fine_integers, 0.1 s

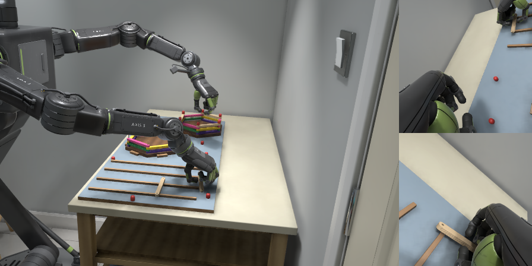R 675 -95 13, -1 9 -100, 98 18 0, 9, tips 18 30 106, 18 64 108, 7 44 74, -10 40 66, -22 39 60. L 639 251 139, 0 -1 -100, -77 64 -1, 8, tips 17 -30 106, 18 -64 108, 6 -44 74, -10 -40 66, -22 -39 59. Base. Camera 760 -1135 557, -9 94 -34, 99 11 5
67473,-9482,1281,-19693,-23617,-882,872,1768,3000,10626,1761,6379,10784,653,4364,7371,-981,4006,6597,-2153,3926,5974,63865,25055,13861,13239,-28399,167,834,1749,-3022,10613,1757,-6356,10821,611,-4356,7431,-960,-4045,6567,-2161,-3943,5937,0,0,0

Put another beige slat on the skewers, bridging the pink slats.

67475,-9565,1264,-19700,-23612,-879,468,1768,3500,10626,1861,5879,10784,651,4374,7391,-986,4016,6565,-2136,3932,5974,63862,25045,13870,13239,-28400,168,848,1744,-2958,10609,1718,-6332,10805,571,-4373,7387,-961,-4047,6570,-2143,-3930,5922,-2,4,1
